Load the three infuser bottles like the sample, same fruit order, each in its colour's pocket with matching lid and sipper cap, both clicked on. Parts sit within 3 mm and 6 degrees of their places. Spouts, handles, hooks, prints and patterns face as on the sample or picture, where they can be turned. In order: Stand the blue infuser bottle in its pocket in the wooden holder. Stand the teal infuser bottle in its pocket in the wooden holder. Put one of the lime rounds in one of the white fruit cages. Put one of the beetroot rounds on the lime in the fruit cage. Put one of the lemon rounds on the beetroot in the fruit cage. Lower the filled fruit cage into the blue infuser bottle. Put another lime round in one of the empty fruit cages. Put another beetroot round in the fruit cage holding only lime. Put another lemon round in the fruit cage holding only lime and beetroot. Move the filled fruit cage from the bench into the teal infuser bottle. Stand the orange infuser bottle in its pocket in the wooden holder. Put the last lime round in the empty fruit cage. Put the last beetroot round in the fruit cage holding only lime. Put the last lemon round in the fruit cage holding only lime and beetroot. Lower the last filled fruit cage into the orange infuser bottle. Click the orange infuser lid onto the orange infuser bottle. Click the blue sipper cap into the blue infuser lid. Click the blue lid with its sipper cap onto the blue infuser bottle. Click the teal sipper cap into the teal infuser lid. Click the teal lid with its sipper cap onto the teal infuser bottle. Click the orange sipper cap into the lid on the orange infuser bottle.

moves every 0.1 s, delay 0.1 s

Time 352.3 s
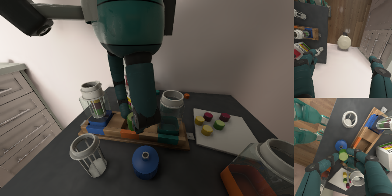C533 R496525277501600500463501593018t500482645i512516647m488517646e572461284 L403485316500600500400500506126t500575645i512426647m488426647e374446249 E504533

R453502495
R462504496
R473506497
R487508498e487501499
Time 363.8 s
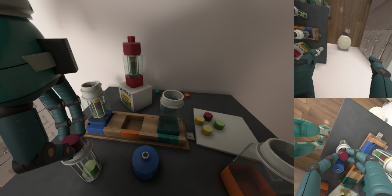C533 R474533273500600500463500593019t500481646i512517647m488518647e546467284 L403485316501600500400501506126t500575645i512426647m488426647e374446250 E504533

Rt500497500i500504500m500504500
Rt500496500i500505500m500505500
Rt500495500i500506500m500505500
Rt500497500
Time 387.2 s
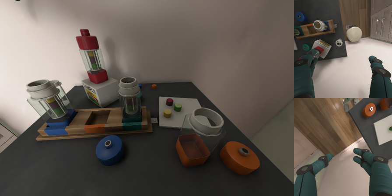C536 R605505290497600502413496549052t500465645i512534647m488534646e633449219 L409484326501600500401501515126t500575645i512426647m488426647e374445263 E511536

hold
hold
hold
hold
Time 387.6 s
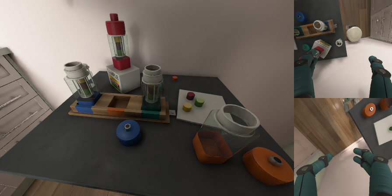C540 R616502268498600503423496564052t500465645i512534647m488534646e631447193 L430482339501600500406501533126t500575645i512426647m488426647e384443283 E520540

hold
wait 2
L504501497t500492500i500508500m500508500
L510504493500499500500t500488500i500512500m500512500
L520507487500498500500t500489500i500511500m500511500
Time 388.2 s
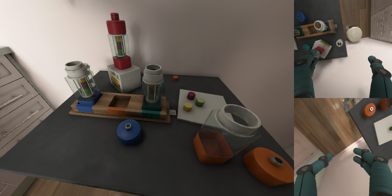C540 R616502267498600503424496564052t500465645i512534647m488534646e631447193 L432482339501600500406501533123t500571646i512430647m488430647e384443284 E520540

L529510482500498500500t500491499i500511499m500511499
L536512477500498500500t500493500i500511500m500511500
L541514474499497500500t500494500i500511500m500511500
L542515472499497500500t500494500i500512500m500512500
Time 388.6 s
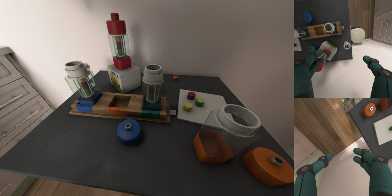C540 R616502267498600503424496564052t500465645i512534647m488534646e631447193 L445487330500600500405500530097t500559646i512445647m488445647e386444286 E520540

L543515472500497499500t500493500i500512500m500512500e516503514
L543514473500497499500t500493500i500512500m500512500e519502515
L543514473499497500500t500492500i500511500m500511500
L542513473499497500500t500491500i500505500m500505500
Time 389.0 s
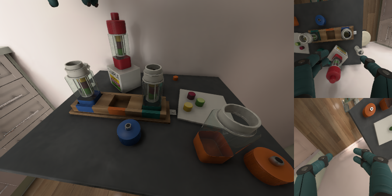C540 R616502267498600503424496564052t500465645i512534647m488534646e631447193 L464493318500600500403500526076t500551646i512458647m488458647e393446292 E520540

L543514472500496500500t500491500i500505500m500505500
L543513472500496499500t500491500
L543513473500497499500t500501500i500501500m500501500
L543513473500497500500t500494499i500507499m500507499
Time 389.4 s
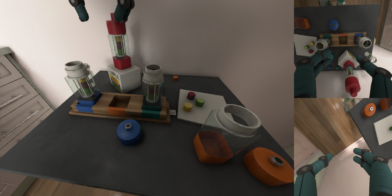C540 R616502267498600503424496564052t500465645i512534647m488534646e631447193 L483499306500600500402500520060t500541646i512464647m488464647e407449301 E520540

L543513472500497500500t500497500i500501500m500501500e543503513
L543513472499497499500t500495500
L542512473500497499500t500497500
L542514473500497500500
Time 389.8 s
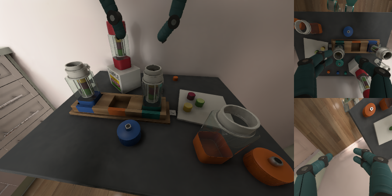C540 R616503267498600503424496564052t500465645i512534647m488534646e630447192 L502505294500600499401500516055t500538646i512466647m488466647e426451307 E520540

L543513473500497500500i500499500m500499500
L543513472500497499500
L542512472500497499500
L541513473500497500500e547504492
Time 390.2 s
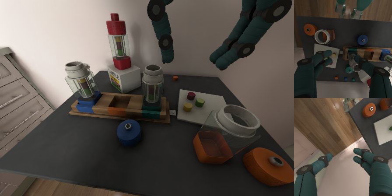C540 R616503267498600503424496564052t500465645i512534647m488534646e630447193 L520511282500600500401500511054t500537645i512465647m488465647e448455308 E520540

L538515476499497500500e543505490
L529516482500497499500
L518515488
L509512494
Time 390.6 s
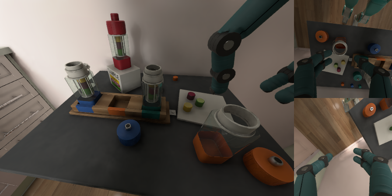C540 R616503267498600503424496564052t500465645i512534647m488534646e630447193 L535517273499600499400500507054t500537645i512465647m488465647e466457305 E520540

L503509499
L500505500
L499502500
hold
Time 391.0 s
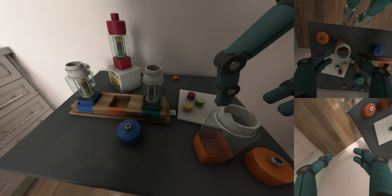C540 R616502267498600503424496564052t500465645i512534647m488534646e631447193 L537520272500600499400500507054t500537645i512465647m488465647e469460304 E520540

hold
hold
L500504500
L500509500499500500500
L500513500
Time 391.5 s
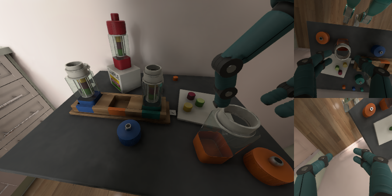C540 R616502267498600503424496564052t500465645i512534647m488534646e631447193 L536522272500600499400500507054t500537645i512465647m488465647e468460304 E520540

L500515500
L500512500
L500508500
hold
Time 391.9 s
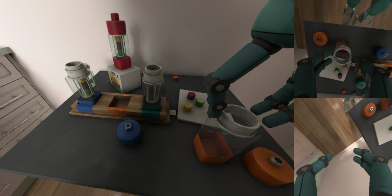C540 R616502267498600503424496564052t500465645i512534647m488534646e631447193 L536527272500600499400500507054t500537645i512465647m488465647e468464304 E520540

hold
L500500500
hold
Lt500496500i500504500m500504500
Lt500495500i500505500m500505500
L500501499t500495500i500505500m500505500
Lt500495500i500505500m500505500
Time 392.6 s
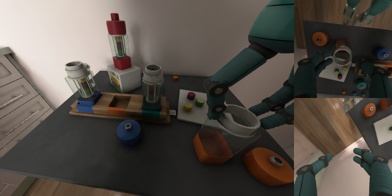C540 R616502267498600503424496564052t500465645i512534647m488534646e631447193 L536528272500600499400500507050t500534645i512467647m488467647e468464304 E520540

Lt500495500i500505500m500505500
Lt500495500i500505500m500505500
Lt500496499i500503499m500503499
Lt500487496i500510497m500510497
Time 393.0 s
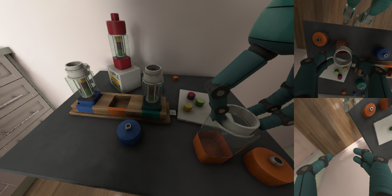C540 R616502267498600503424496564052t500465645i512534647m488534646e631447193 L536528272500600499400500507042t500530646i512471647m488471647e468465304 E520540

Lt500478492i500516495m500516495
L500499500t500476492i500518495m500518495
L499495500t500476492i500519495m500519495
L496489500
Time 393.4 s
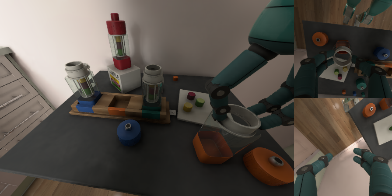C540 R616502267498600503424496564052t500465645i512534647m488534646e631447193 L536528272500600499400500507039t500528645i512472646m488472646e468465304 E520540

L490480499
L483472497
L471473497500501500500
L459479498500502501500
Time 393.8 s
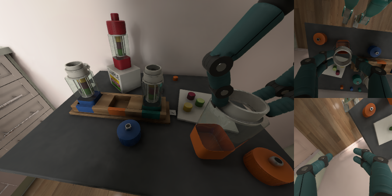C540 R616502267497600503424496564052t500465645i512534647m488534646e631447192 L531518271501600499400501507038t500528645i512472646m488472646e465460305 E520540

L452488501
L450494506500501500500e452494508
L450498512499502500500e446495505
L453499518
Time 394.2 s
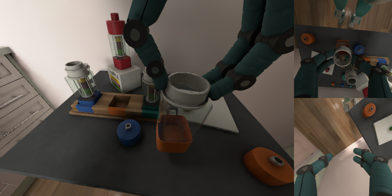C540 R616503267497600503424496564052t500465645i512534647m488534646e631447193 L510513272501600499400501509038t500528645i512472646m488472646e447456309 E520540

L457498524500502501500
L460499530
L465499536500501501500
L470499540500502500500
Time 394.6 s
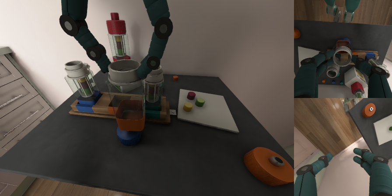C540 R616502267497600503424496564052t500465645i512534647m488534646e631447193 L491513284500600499401500512038t500528645i512472646m488472646e422455307 E520540

L475499542
L480500541500501501500
L487503533500501501500
L492506524
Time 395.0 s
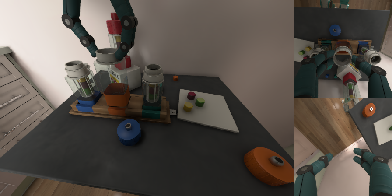C540 R616502267498600503424496564052t500465645i512534647m488534646e631447192 L481513301500600498401500514038t500528645i512472646m488472646e407455302 E520540

L496507512
L499506504
L500504500
hold
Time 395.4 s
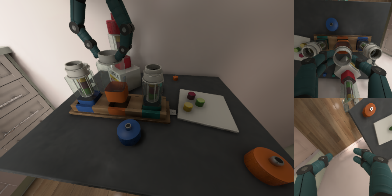C540 R616502267498600503424496564052t500465645i512534647m488534646e631447193 L479515306500600498401500514038t500528645i512472646m488472646e405456301 E520540

hold
hold
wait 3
L502502500500502500500
L503505501500504500500
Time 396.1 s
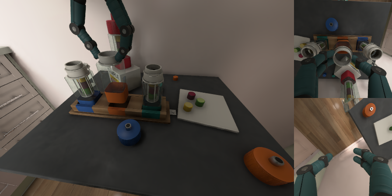C540 R616502267498600503424496564052t500465645i512534647m488534646e631447193 L479516306500600499401500515038t500528645i512472646m488472646e405456301 E520540

L502508501
L501510500
L500510500
L500508500
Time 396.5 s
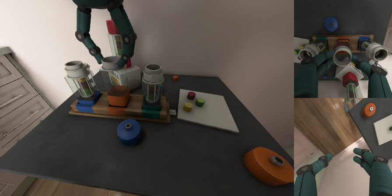C540 R616502267498600503424496564052t500465645i512534647m488534646e631447193 L480520306500600498402500518038t500528645i512472646m488472646e406458302 E520540

L500504500
hold
hold
L500504500
L500509500
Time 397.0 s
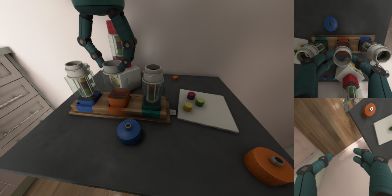C540 R616502267498600503424496564052t500465645i512534647m488534646e631447193 L480521306500600498402500518038t500528645i512472646m488472646e406459302 E520540

L500510500
L500508500t500483495i500514496m500515496
Lt500494499i500505499m500505499
Lt500501500i500499500m500499500
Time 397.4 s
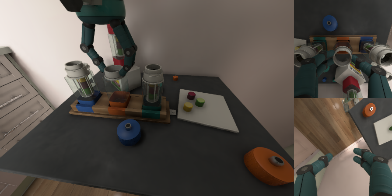C540 R616502267498600503424496564052t500465645i512534647m488534646e631447193 L480525306500600499402500518039t500528645i512472646m488472646e406461302 E520540

Lt500502500i500498500m500498500
Lt500503500i500497500m500497500
Lt500503500i500496500m500496500
Lt500506500i500494500m500494500
Lt500504500
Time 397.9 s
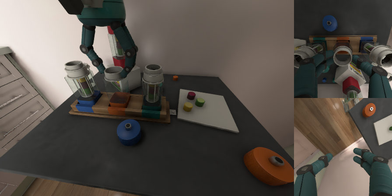C540 R616502267498600503424496564052t500465645i512534647m488534646e631447193 L480525306500600499402500518046t500532645i512469647m488469647e406462302 E520540

Lt500503500i500497500m500497500
L500499500
L500495500
L500488500t500497500i500503500m500503500
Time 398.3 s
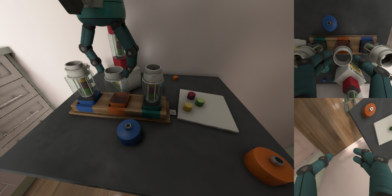C540 R616502267498600503424496564052t500465645i512534647m488534646e631447193 L480525306500600498402500518054t500536645i512465647m488465647e406461302 E520540

L503477502t500489500i500511500m500511500e503485500
L509468505t500494499i500505499m500505499
L524474510t500498500i500502500m500502500
L539489514t500498500i500502500m500502500
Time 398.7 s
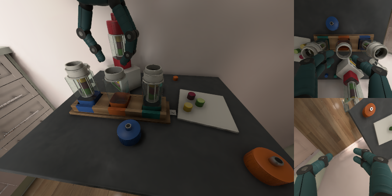C540 R616502267498600503424496564052t500465645i512534647m488534646e631447192 L482516307500600499402500518040t500529645i512471646m488471646e407456302 E520540

L547504515t500488498i500509499m500509499
L549514513501499500500t500498500i500502500m500502500
L550519509t500497500i500503500m500503500
L550519505t500489497i500510498m500510498
